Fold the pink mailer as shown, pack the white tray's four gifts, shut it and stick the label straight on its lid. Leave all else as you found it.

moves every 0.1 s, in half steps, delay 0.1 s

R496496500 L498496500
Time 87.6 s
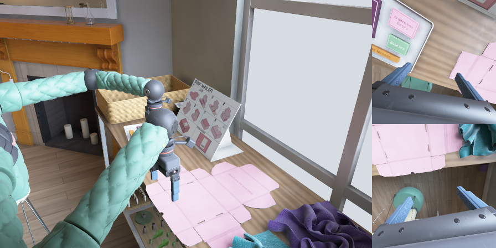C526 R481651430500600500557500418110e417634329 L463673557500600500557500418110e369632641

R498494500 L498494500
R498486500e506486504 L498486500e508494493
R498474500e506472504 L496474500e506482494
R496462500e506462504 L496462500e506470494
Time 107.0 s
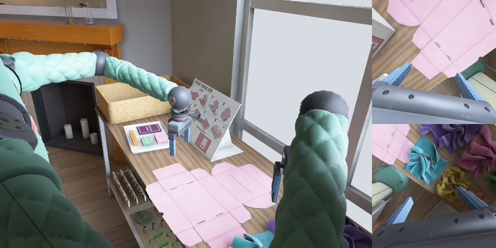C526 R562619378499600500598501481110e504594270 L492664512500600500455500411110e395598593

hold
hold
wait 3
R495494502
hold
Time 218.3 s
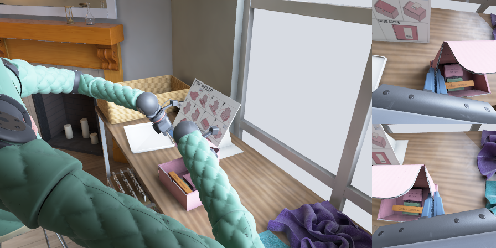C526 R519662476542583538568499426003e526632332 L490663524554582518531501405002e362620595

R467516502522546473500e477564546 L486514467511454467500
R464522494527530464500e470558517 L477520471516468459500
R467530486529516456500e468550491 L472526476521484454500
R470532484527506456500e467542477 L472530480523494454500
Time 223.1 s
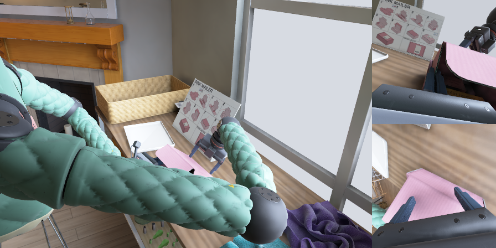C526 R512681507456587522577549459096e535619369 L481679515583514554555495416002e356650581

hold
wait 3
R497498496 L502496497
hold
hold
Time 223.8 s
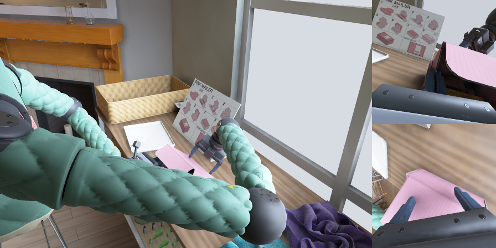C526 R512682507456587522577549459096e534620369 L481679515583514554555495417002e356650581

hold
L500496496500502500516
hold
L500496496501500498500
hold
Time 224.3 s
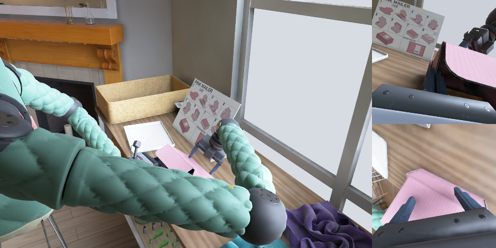C526 R512682507456587522577549459096e534620369 L481679515583515553554494416008e356650581

hold
hold
R497500496499500497500 L480494487
R496500495498500495500 L448490466e488504498
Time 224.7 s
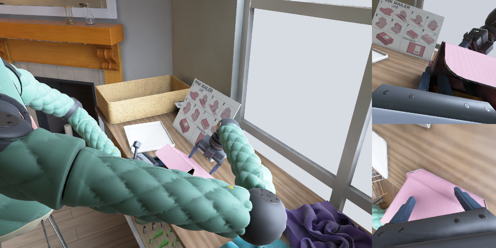C526 R512682507456587522577549459097e534620369 L481678514583514554555494416018e356650580

L427482441496502511492e491508495
L427472421487504527500e508512490
L445460410479504541489e538518485
L470448410475504550500e574518477
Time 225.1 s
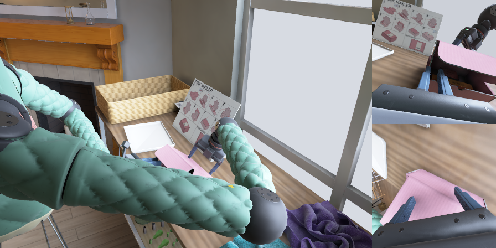C526 R512682507457588522577548459097e535619369 L469675504583523552554496416015e354652579

R499502497 L501438423474506554495e601512474
L533428441474506554500e622498474
L559432464478504545500e618488476
L582464493486502529500e587482487
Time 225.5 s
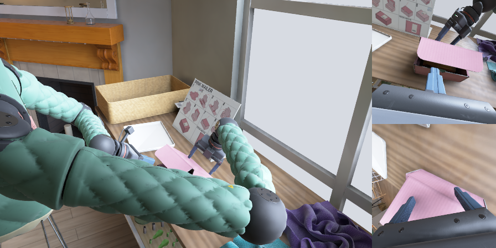C526 R512682507457588522577548459097e535620369 L468664489569560541552499414000e373655575

L585500513493502512500e544486495
L555524517e509496500
L520534509e488506500
R497500498498498495500 L501544503e480512498
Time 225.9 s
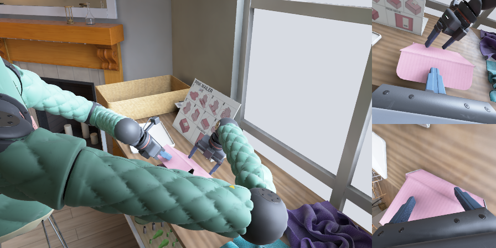C526 R512682507457588522577548459097e535619369 L483662490561571536551500414000e385653573

R497500498 L497544498e479512497
R498500499498500495500 L497540498
R500500500497500494500 L500534500
R498500499496500491500 L505528503
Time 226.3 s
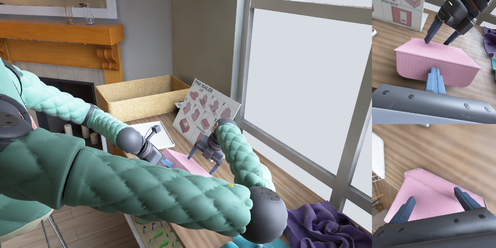C526 R511682507459589521579546459096e535619370 L483671490561571536550500414000e381655572

R497500501494500490500 L509522505
R496502500492500489500 L507516504
R494504499493500487500 L502514501
R494508499492500486500 L495516497
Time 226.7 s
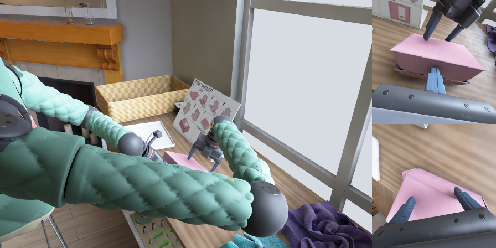C526 R511683507465592517582539458097e535616372 L484675490561571535550500414000e379657572

R494508499492502486500 L491514495
R494508499492502486500 L491508495
R494508499494500490500 L493502496
R496506500497500494500
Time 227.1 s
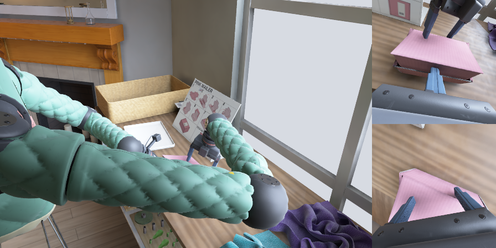C526 R511684507474596513585529456097e536614375 L483679490561571536551500414000e378658571

hold
R497504498499502497500
hold
hold
R498506503495500493500 L480476491e506490506
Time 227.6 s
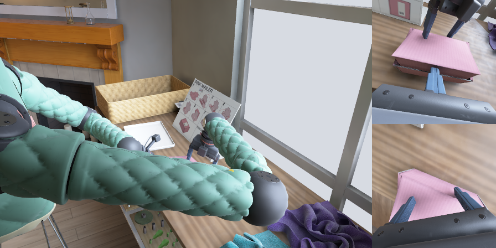C526 R511684507476596512586527456096e536613376 L483679489561571536550500414000e377658571

R501508507492500486500 L462456490503502502510
R501510507492500482500 L451446518509510505509
R501510503492500482500 L452448553516518509514
R499510502491500483500 L455452578521522512500e439412573
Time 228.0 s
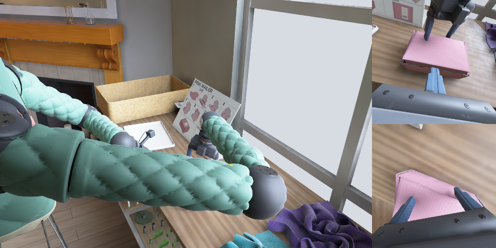C526 R511685508482598508587519455097e536611380 L477672490561571536548503412006e376655574

R498512499493502484500 L459456587523524513510e429402575
L466460598522524514500e417396571
R500502496500500496493 L477466604524522515500e415400563
R510462485504492500500e507482483 L493472620525522516500
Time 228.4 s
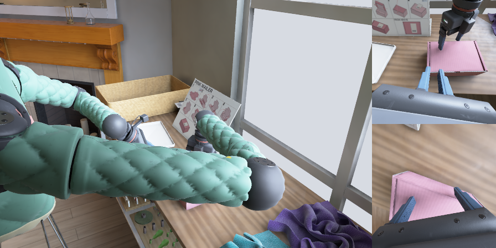C526 R511686509491599505588510454096e536609383 L468663508561571536532520407019e361636588

R523420471512484502473e514468450 L506482629526522519503
R534418450525470500500e514472412 L514484636528520520500
R534458434533456498480e506498387 L516486632528520520500
R538484427537448495500e497514377 L517488635529520518500
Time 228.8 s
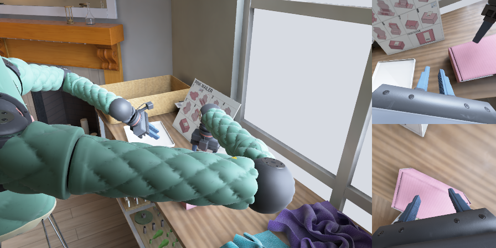C526 R515675504489599513593515467069e539604372 L468659535557572540513540409022e344616597

R540490428540446495480e490518378 L518488640527520517500
R536494431540448495500e484520381 L514494640526518519500
R536492431541448493480 L510496643528520520503
R534492427538448494500 L503500639528520520500
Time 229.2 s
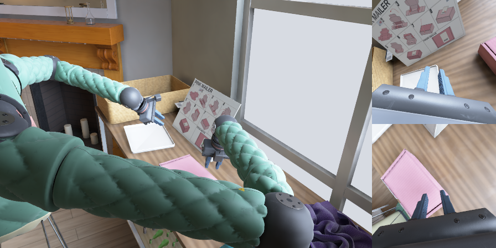C526 R523672490483592535599515508031e537606345 L471658564554571546493557418022e332603600

R533490429538450494489 L498504639529520518504
R527492439532456495500 L497506640529520518500
R521494454525466496500 L497506642529520518500
R512496475515480497500 L497508642528520520500e495482502
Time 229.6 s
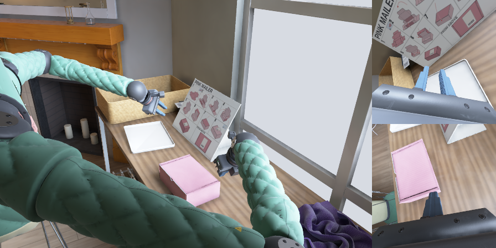C526 R530671476472582550590504543000e532610324 L471659594551569552473570434026e324597600

L496508639528520520500
L497506638529520518500
L495506641529520518503
L498504636527520517500
